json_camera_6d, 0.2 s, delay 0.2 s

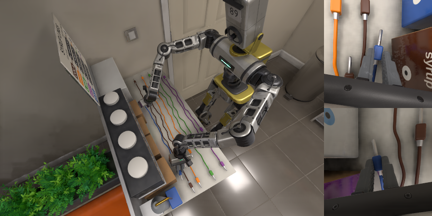R -137 -30 1137, -35 22 91, 79 -46 42, 15. L 102 357 870, 6 89 45, -96 17 -21, 15. Base. Camera 1821, -12 -51 -85
{"right": {"position": [-0.137, -0.030, 1.137], "rotation": [-0.506, -0.863, 0.010, 0.786, -0.456, 0.417], "gripper": 0.015}, "left": {"position": [0.102, 0.357, 0.870], "rotation": [0.269, 0.420, -0.867, -0.961, 0.173, -0.214], "gripper": 0.015}, "base": [0.000, 0.000, 0.000]}

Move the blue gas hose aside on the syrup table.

{"right": {"position": [-0.096, -0.091, 1.103], "rotation": [-0.487, -0.873, 0.014, 0.823, -0.453, 0.344], "gripper": 0.000}, "left": {"position": [0.134, 0.293, 0.835], "rotation": [0.268, 0.418, -0.868, -0.954, 0.242, -0.178], "gripper": 0.000}, "base": [0.000, 0.000, 0.000]}
